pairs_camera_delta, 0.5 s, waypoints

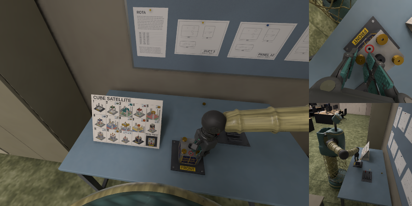R 218 238 639, 0 73 68, -33 -65 69, 27. Base. Camera 749, 0 -73 -68

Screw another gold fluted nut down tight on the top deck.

position x=+0 y=+0 z=+0 rotation rx=+0.1 ry=-42.9 rz=-40.0 | base forward=+0 left=+0 turn_left=+0.0
